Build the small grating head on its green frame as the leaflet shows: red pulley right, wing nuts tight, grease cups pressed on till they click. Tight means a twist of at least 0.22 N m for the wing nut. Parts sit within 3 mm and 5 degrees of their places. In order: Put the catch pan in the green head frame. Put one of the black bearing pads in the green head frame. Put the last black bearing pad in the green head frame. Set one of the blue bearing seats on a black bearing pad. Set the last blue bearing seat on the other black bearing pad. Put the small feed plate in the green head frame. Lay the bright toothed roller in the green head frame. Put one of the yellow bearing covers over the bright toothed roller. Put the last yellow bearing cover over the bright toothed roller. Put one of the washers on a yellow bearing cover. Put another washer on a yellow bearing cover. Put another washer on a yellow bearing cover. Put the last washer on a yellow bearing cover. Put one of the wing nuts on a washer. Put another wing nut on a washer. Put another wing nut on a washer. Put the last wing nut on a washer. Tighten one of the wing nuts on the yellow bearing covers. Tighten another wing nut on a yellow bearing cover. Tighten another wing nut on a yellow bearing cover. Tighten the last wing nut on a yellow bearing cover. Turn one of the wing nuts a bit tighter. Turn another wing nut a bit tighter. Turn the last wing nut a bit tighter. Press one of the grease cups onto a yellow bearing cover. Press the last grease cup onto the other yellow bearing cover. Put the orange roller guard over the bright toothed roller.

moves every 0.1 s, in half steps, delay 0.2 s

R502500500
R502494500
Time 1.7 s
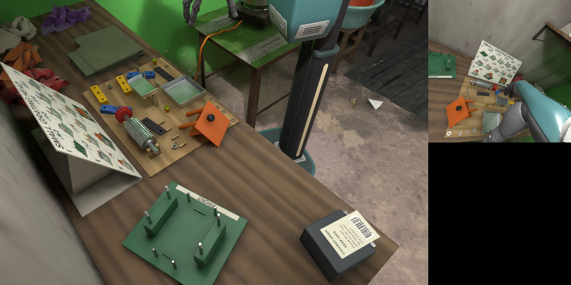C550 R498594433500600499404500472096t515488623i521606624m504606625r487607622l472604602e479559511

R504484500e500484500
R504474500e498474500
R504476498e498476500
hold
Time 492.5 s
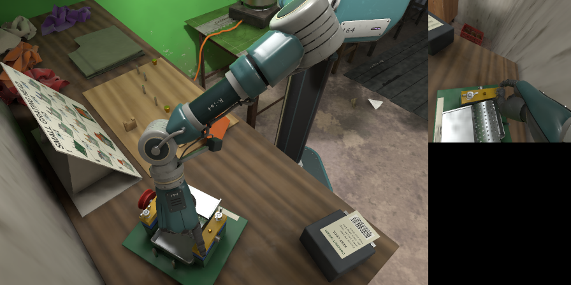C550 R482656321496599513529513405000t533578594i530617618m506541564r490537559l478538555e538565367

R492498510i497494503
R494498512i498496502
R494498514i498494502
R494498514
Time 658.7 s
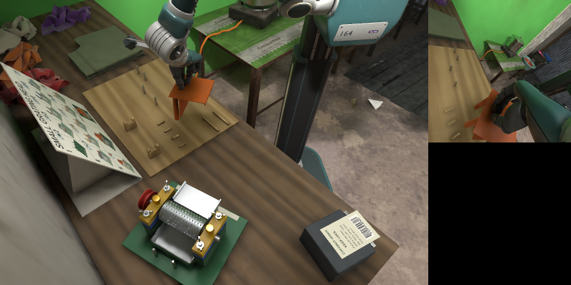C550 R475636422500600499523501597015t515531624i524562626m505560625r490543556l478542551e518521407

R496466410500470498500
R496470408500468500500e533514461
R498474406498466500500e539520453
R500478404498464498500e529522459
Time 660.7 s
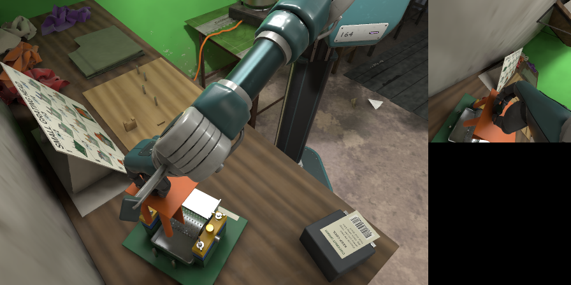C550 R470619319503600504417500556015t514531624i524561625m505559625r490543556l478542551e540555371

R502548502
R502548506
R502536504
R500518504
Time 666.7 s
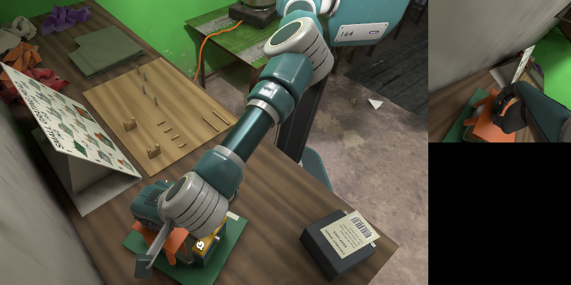C550 R470641314504600507415500553015t515530624i524561625m505559625r490543556l478542551e537576366

R504506504
R504508504
R502508506
R502506506
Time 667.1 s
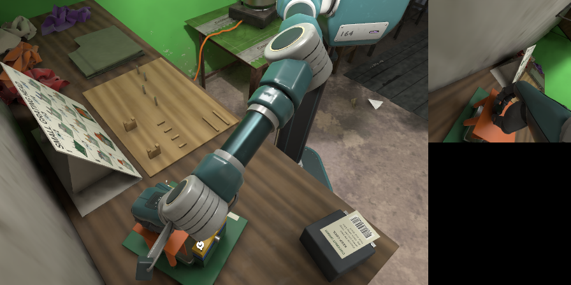C550 R470644313504600507415500553015t515530624i524561625m505559625r490543556l478542551e537579365

R502506504
R504506504
R504508504
R504508504
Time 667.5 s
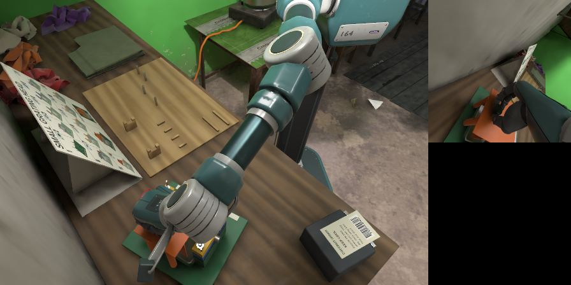C550 R470646314504600507415500553015t515530624i524561625m505559625r490543556l478542551e537580365

R502508506t502524491i497486495m501490495
R502506506
R502506506
R502506504m499491496
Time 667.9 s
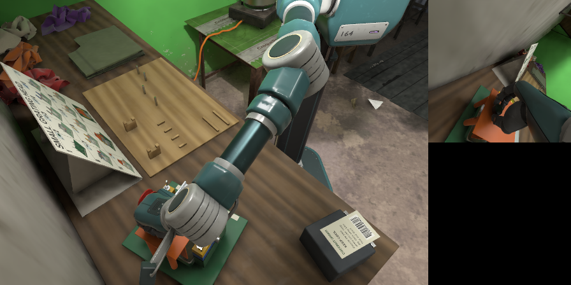C550 R470649313504600507415500553015t515530624i524561625m506559625r490543556l478542551e537582365

R502504504
R504502504
R504500506
R504500506
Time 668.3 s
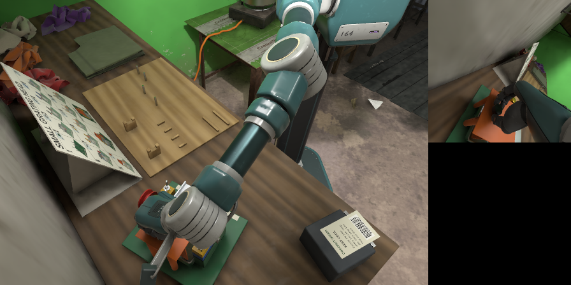C550 R470651313504600507415500553015t515531624i524562625m506559625r490543556l478542551e536584365

R502500504
R502500504
hold
hold
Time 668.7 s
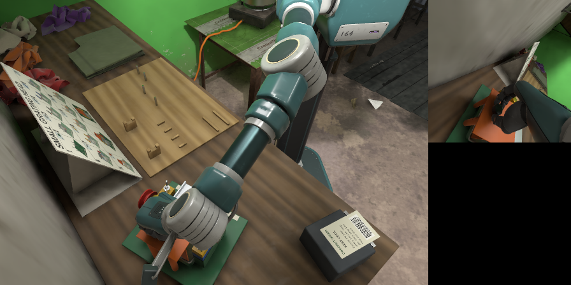C550 R470652313504600507415500553015t515531624i524562625m506559625r490543556l478542551e536584365

R502500504t501513497i498493498m500495498
Rt499500500i500499500m500499500
Rt500499500i500501500m500501500
Rt500499500i500502500m500502500
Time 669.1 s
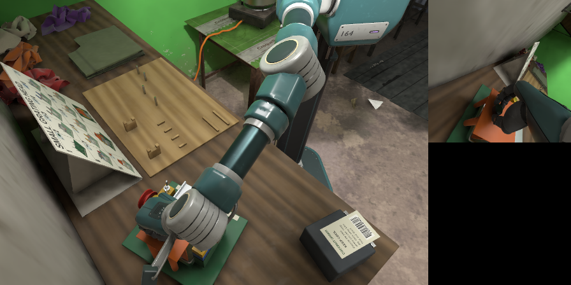C550 R470652313504600507415500553016t515530624i524562625m506560625r490543556l478542551e536585365

Rt500499500i500502500m500503500
Rt500498500i500503500m500503500
R504498506t501492499i500509500m500511499r500498504l500499503
Rt501487499i500514500m500518499
Rt501484500i500518500m500520499r500498507l501498506
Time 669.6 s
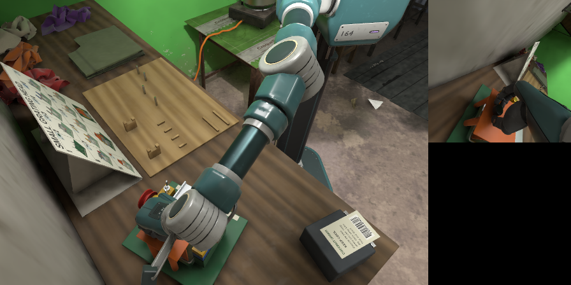C550 R470653313504600507415500553022t514527625i524564625m506563626r490543556l478542551e535585365

Rt500485500i500516500m500516500r500500504l501499504
Ri500509500m500508500r500500504l500500503
Rt500495500i500504500l500500502
Rr500500502
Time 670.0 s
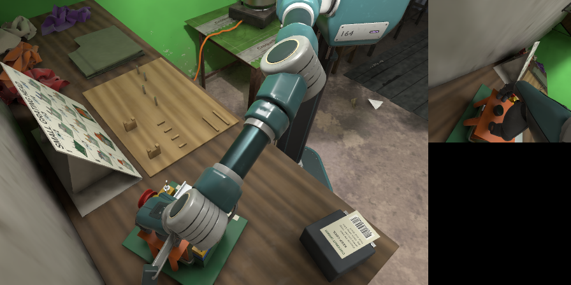C550 R470653314504600507415500553057t515512624i524583625m506584625r490541562l478540556e536585365

Rr500500502
R502494504l501500501
R502486504r500499501
R502472504r500499501
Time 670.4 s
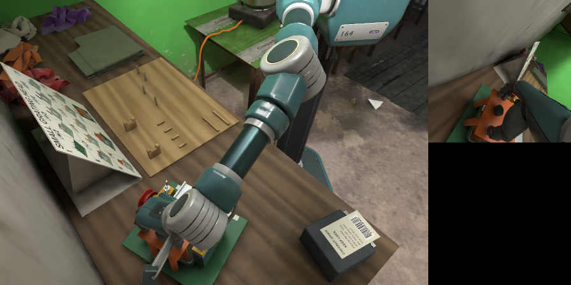C550 R470652314504600507415500553065t515507624i524587625m506587625r490541565l478540558e536585365

R504458504l500499501
R508446510
R512436518
R519432524
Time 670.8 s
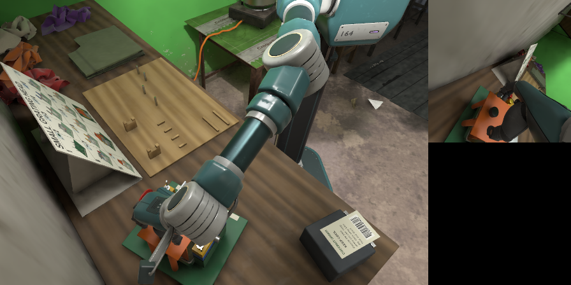C550 R470646314504600507415500553065t515507624i524587625m506587625r490540566l479539559e537581365

R525434531
R527444533
R523456529
R515470520
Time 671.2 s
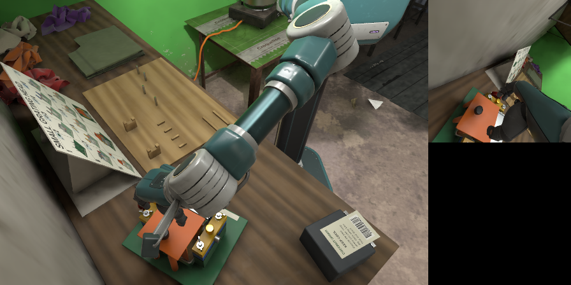C550 R474632319504600507415500553065t515507624i524587625m506587625r490540566l478539560e546569366

R508486512
hold
hold
hold
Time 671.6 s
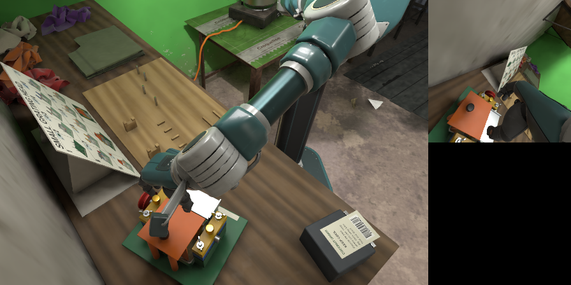C550 R476627322504600507415500553065t515507624i524587625m506587625r490540566l478539560e552563367

hold
R502498502
R502498500
hold
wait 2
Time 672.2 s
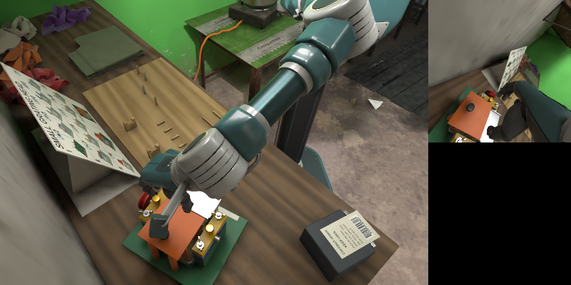C550 R476627321504600507415500553065t515507624i524587625m506587625r490540566l478539560e552563367

hold
hold
hold
hold
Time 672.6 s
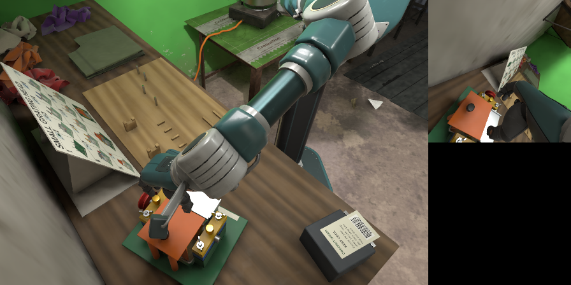C550 R476627321504600507415500553065t515507624i524587625m506587625r490540566l478539560e552563367

hold
hold
hold
hold
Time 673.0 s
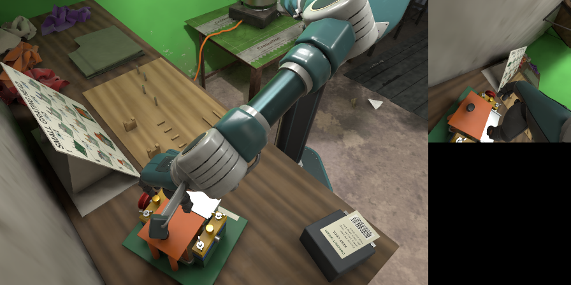C550 R476627321504600507415500553065t515507624i524587625m506587625r490540566l478539560e552563367

done
